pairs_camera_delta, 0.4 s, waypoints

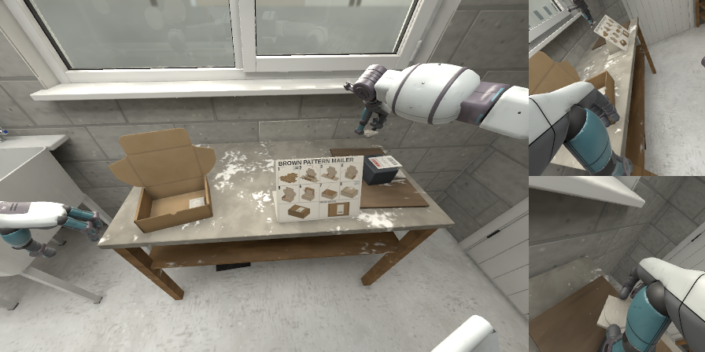R 455 -192 808, 1 73 68, 93 -26 26, 32, tips 24 22 136, 25 92 135, 9 56 79. L -504 173 479, 0 73 68, -84 36 -39, 70, tips 21 -13 153, 30 -104 155, 6 -104 155. Base. Head -24 43. Camera 1359, 0 -73 -68

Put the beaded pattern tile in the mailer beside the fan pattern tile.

R: position x=-153 y=-11 z=-62 rotation rx=-0.8 ry=-17.0 rz=-14.8 grip=-15 thumb thumb_x=+0 thumb_y=+7 thumb_z=-1 index index_x=+1 index_y=-6 index_z=-2 middle middle_x=+0 middle_y=+0 middle_z=+0 | L: position x=+0 y=+0 z=+0 grip=-1 thumb thumb_x=+0 thumb_y=+0 thumb_z=+0 index index_x=+0 index_y=+0 index_z=+0 middle middle_x=+0 middle_y=+0 middle_z=+0 | base forward=+0 left=+0 turn_left=+0.0
